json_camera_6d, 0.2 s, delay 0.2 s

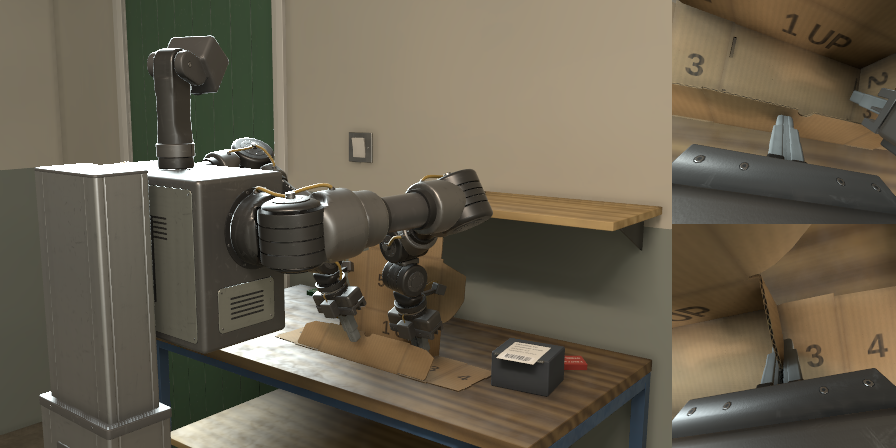R 195 295 1745, 24 88 42, 76 10 -65, 3. L 41 253 1781, 36 87 35, 73 -2 -68, 0. Base. Camera 598, -1 -99 -17
{"right": {"position": [0.195, 0.295, 1.745], "rotation": [0.610, -0.468, 0.639, 0.757, 0.103, -0.646], "gripper": 0.003}, "left": {"position": [0.041, 0.253, 1.781], "rotation": [0.581, -0.501, 0.642, 0.731, -0.024, -0.681], "gripper": 0.000}, "base": [0.000, 0.000, 0.000]}

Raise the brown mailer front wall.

{"right": {"position": [0.195, 0.314, 1.748], "rotation": [0.607, -0.452, 0.653, 0.762, 0.099, -0.640], "gripper": 0.003}, "left": {"position": [-0.002, 0.244, 1.783], "rotation": [0.585, -0.446, 0.677, 0.720, -0.098, -0.687], "gripper": 0.000}, "base": [0.000, 0.000, 0.000]}
